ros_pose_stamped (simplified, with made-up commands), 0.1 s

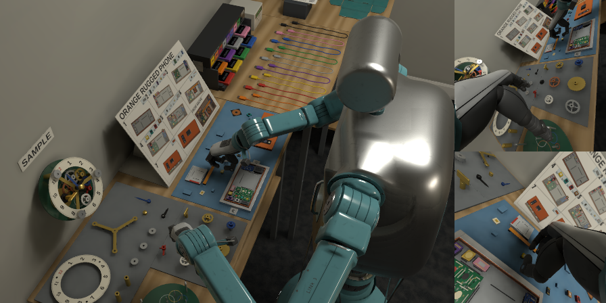R 481 -98 20, -1 0 -100, 100 -2 -1, 5, tips 17 32 106, 18 62 108, 6 43 74. L 422 302 150, 0 0 -100, -77 64 0, 96, tips 15 12 123, 21 -106 124, 4 -106 125. Base. Camera 88 891 1253, 24 -64 -73, -94 -34 -1
right_pose: {position: {x: 0.4814, y: -0.0982, z: 0.0205}, orientation: {x: -0.714, y: -0.700, z: 0.002, w: 0.002}}
right_gripper: {position: 0.0054}
right_thumb: {thumb_x: 0.0174, thumb_y: 0.0321, thumb_z: 0.1061}
right_index: {index_x: 0.0182, index_y: 0.0617, index_z: 0.1075}
right_middle: {middle_x: 0.0060, middle_y: 0.0433, middle_z: 0.0743}
left_pose: {position: {x: 0.4222, y: 0.3021, z: 0.1495}, orientation: {x: 0.424, y: -0.906, z: -0.001, w: 0.001}}
left_gripper: {position: 0.0960}
left_thumb: {thumb_x: 0.0152, thumb_y: 0.0120, thumb_z: 0.1231}
left_index: {index_x: 0.0212, index_y: -0.1057, index_z: 0.1242}
left_middle: {middle_x: 0.0041, middle_y: -0.1062, middle_z: 0.1253}
base: {forward: 0.0000, left: 0.0000, turn_left: 0.000}

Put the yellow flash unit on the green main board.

right_pose: {position: {x: 0.4815, y: -0.0983, z: 0.0096}, orientation: {x: -0.714, y: -0.700, z: 0.001, w: 0.002}}
right_gripper: {position: 0.0056}
right_thumb: {thumb_x: 0.0174, thumb_y: 0.0319, thumb_z: 0.1058}
right_middle: {middle_x: 0.0059, middle_y: 0.0434, middle_z: 0.0745}
left_pose: {position: {x: 0.4221, y: 0.3020, z: 0.1495}, orientation: {x: 0.424, y: -0.906, z: -0.001, w: 0.001}}
base: {forward: -0.0001, left: -0.0001, turn_left: 0.000}
